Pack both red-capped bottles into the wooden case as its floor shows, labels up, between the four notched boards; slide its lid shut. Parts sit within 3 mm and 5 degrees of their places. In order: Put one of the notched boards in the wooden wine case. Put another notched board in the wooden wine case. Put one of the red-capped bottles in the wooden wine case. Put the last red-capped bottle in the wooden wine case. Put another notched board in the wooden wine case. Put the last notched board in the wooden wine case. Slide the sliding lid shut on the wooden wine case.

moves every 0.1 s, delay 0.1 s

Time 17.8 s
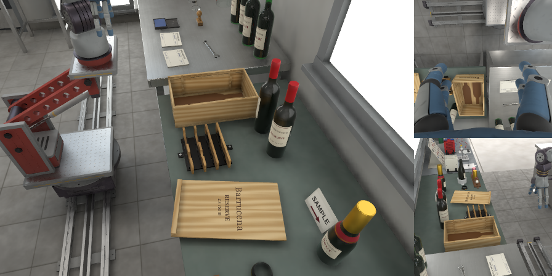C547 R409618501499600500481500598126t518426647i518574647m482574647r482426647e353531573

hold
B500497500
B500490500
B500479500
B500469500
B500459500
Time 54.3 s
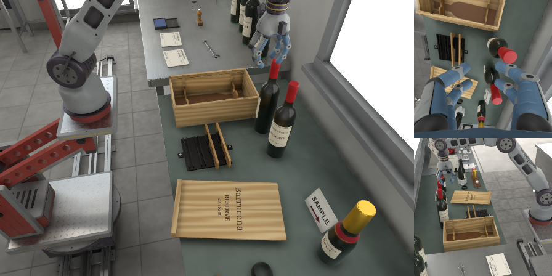C547 R550621441499600500593501537044t518470647i518530647m482531647r482470647e455553453

R538498460499495499500
R533504468499496500500
R525509478
R516515487500499499500
R507512495
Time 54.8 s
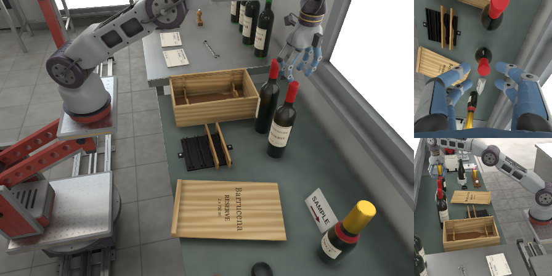C547 R566621424499600500590501544044t518470647i518530647m482531647r482470647e475578443

hold
R501503500
hold
hold
hold
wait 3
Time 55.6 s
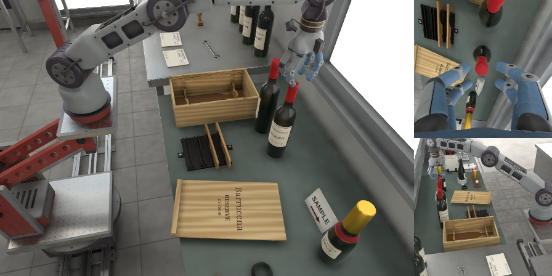C547 R567624423500600500590500544044t518470647i518530647m482531647r482470647e476580442

R500505501t500503500i500496500m500497500r500504500
R499513500t500505500i500495500m500495500r500505500
R498521500i500495500r500505500
R498526500t500505500i500495500m500495500r500504500
R499523500t500504499i500494499m500494499r500506499
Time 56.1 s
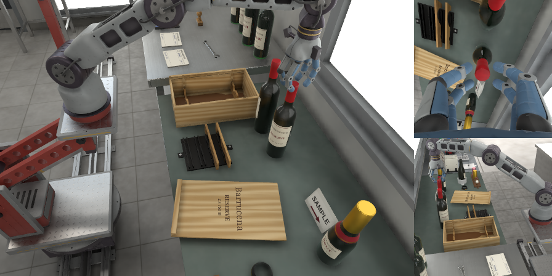C547 R567630423500600500590500544035t518474647i518525647m482526647r482475647e475577442

R500518500t500514496i500479493m500479494r500521493
R500509500t500501500i500499500m500499500r500501500
Ri500504501r500496501
Rt500493502r500489503
hold
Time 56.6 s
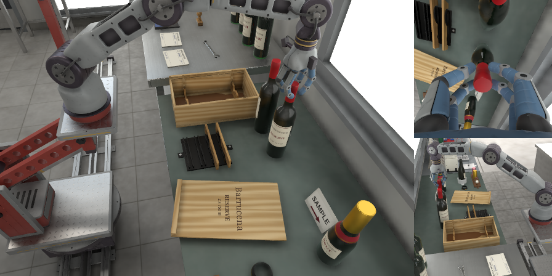C547 R567636423500600500590500544025t518479646i518520646m482520646r482480646e474576442

Rt500501500i500499500m500499500r500501500
Rt500504500i500496500m500496500r500504500
hold
Rt500504500i500496500m500496500r500504500
Rt500504500i500496500m500496500r500504500
Rt500504500i500496500m500496500r500504500
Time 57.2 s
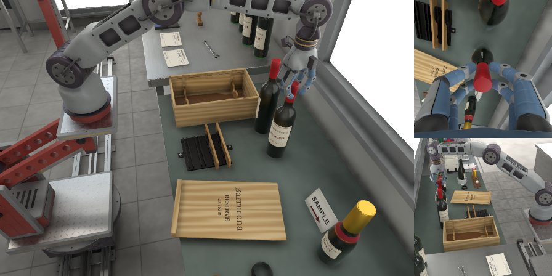C547 R567636423500600500590500544021t518481646i518518646m482519646r482481646e474576442

Rt500504500i500496500m500496500r500504500
Rt500504500i500496500m500496500r500504500
Rt500504500i500496500m500496500r500504500
Rt500504500i500496500m500496500r500504500
Rt500499500i500496500m500496500r500505500
